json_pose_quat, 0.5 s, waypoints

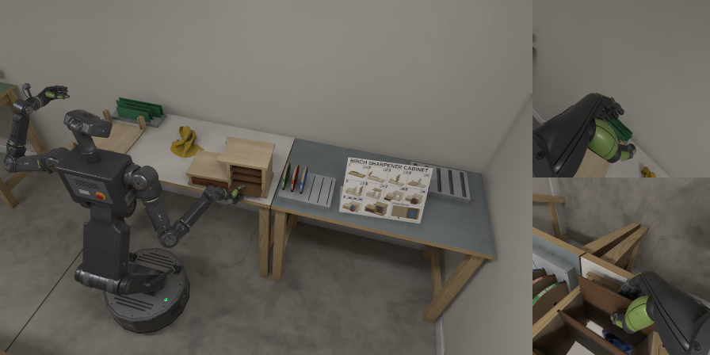R 344 -577 61, 90 -43 -3, -9 -14 -99, 24, tips 15 27 125, 21 66 126, 4 67 125, -13 67 122, -28 68 109. L 398 408 460, 67 -69 -26, -72 -70 -2, 60, tips 15 -10 124, 21 -85 126, 4 -84 126, -13 -85 122, -28 -87 109. Base. Camera -916 -1041 1528, 68 18 -71, 27 -96 1
{"right": {"position": [0.344, -0.577, 0.061], "rotation": [0.324, -0.432, 0.572, -0.617], "gripper": 0.024, "thumb": [0.015, 0.027, 0.125], "index": [0.021, 0.066, 0.126], "middle": [0.004, 0.067, 0.125], "ring": [-0.013, 0.067, 0.122], "little": [-0.028, 0.068, 0.109]}, "left": {"position": [0.398, 0.408, 0.460], "rotation": [0.231, 0.730, -0.314, 0.561], "gripper": 0.060, "thumb": [0.015, -0.010, 0.124], "index": [0.021, -0.085, 0.126], "middle": [0.004, -0.084, 0.126], "ring": [-0.013, -0.085, 0.122], "little": [-0.028, -0.087, 0.109]}, "base": [0.000, 0.000, 0.000]}

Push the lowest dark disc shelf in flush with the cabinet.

{"right": {"position": [0.288, -0.581, 0.076], "rotation": [0.320, -0.435, 0.573, -0.616], "thumb": [0.015, 0.028, 0.124], "ring": [-0.012, 0.067, 0.122], "little": [-0.028, 0.069, 0.109]}, "left": {"position": [0.397, 0.408, 0.460], "middle": [0.004, -0.085, 0.126]}}
